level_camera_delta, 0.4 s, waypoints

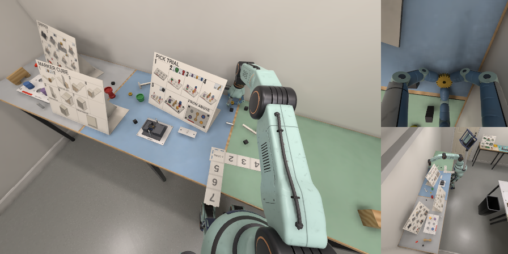R 265 706 606, -1 100 0, 67 1 74, 25, tips 0 -21 133, 18 10 133, -17 10 133. Base. Head 5 59. Camera 706, 0 85 52, 100 0 0

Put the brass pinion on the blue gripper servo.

R500488500500500499484t500503498i495497497m504497497 B500500500
